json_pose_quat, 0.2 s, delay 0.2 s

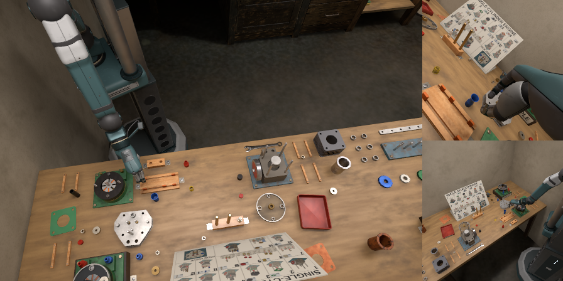R 92 550 123, -1 23 -97, 13 96 23, 8, tips 15 30 125, 15 64 125, 6 44 74. Base. Camera 51 987 1014, -25 -42 -87, -85 52 -1
{"arm": {"position": [0.092, 0.550, 0.123], "rotation": [0.013, -0.064, -0.991, -0.116], "gripper": 0.008, "thumb": [0.015, 0.030, 0.125], "index": [0.015, 0.064, 0.125], "middle": [0.006, 0.044, 0.074]}, "base": [0.000, 0.000, 0.000]}

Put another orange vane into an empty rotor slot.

{"arm": {"position": [0.052, 0.577, 0.090], "rotation": [0.126, -0.155, -0.976, -0.090], "gripper": 0.009, "thumb": [0.016, 0.030, 0.125], "index": [0.014, 0.064, 0.125], "middle": [0.007, 0.044, 0.074]}}
